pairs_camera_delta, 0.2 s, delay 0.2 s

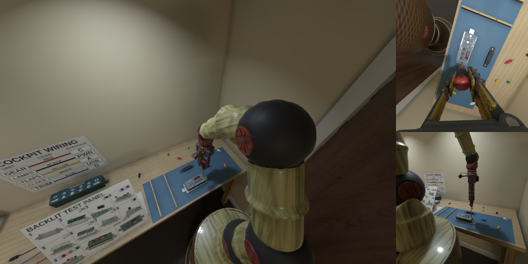R 38 196 817, 0 71 70, -77 -45 46, 31. Base. Camera 1779, 0 -71 -71

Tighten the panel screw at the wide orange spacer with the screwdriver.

position x=+2 y=+4 z=-1 rotation rx=-0.2 ry=+41.3 rz=+40.9 grip=-9 | base forward=+0 left=+0 turn_left=+0.0
